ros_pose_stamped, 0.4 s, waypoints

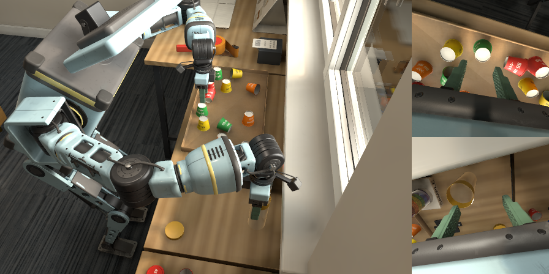R 658 -301 173, -1 1 -100, 0 -100 -1, 78. L 421 198 106, 3 -2 -100, -3 100 -2, 49. Base. Camera 614 -846 1002, -12 67 -73, 98 17 0
right_pose: {position: {x: 0.6583, y: -0.3012, z: 0.1729}, orientation: {x: -1.000, y: -0.002, z: 0.003, w: 0.004}}
right_gripper: {position: 0.0785}
left_pose: {position: {x: 0.4214, y: 0.1984, z: 0.1063}, orientation: {x: -0.016, y: 1.000, z: -0.008, w: 0.013}}
left_gripper: {position: 0.0493}
base: {forward: 0.0000, left: 0.0000, turn_left: 0.000}

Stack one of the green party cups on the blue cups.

right_pose: {position: {x: 0.6584, y: -0.3014, z: 0.1729}, orientation: {x: -1.000, y: -0.002, z: 0.003, w: 0.004}}
left_pose: {position: {x: 0.4148, y: 0.2004, z: 0.0446}, orientation: {x: -0.018, y: 1.000, z: 0.002, w: -0.003}}
base: {forward: 0.0000, left: 0.0001, turn_left: 0.000}
